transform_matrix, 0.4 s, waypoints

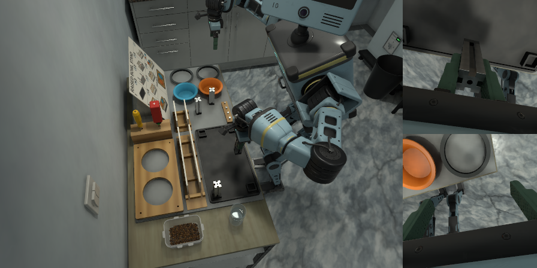R 415 -326 1054, 1 1 -100, 0 -100 -1, 110. L 391 290 967, 0 0 -100, 6 -100 0, 28. Base. Camera 600 867 1858, -5 -59 -81, -99 11 -2
right matrix: 1.000 0.002 0.006 0.415 0.002 -1.000 0.005 -0.326 0.006 -0.005 -1.000 1.054; gripper: 0.110
left matrix: 0.998 0.061 -0.002 0.391 0.061 -0.998 -0.004 0.290 -0.002 0.004 -1.000 0.967; gripper: 0.028
base: 0.000 0.000 0.000

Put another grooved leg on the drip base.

right matrix: 1.000 0.002 0.006 0.414 0.002 -1.000 0.004 -0.326 0.006 -0.004 -1.000 1.054
left matrix: 0.997 0.077 -0.003 0.360 0.077 -0.997 0.001 0.423 -0.003 -0.001 -1.000 0.962; gripper: 0.000
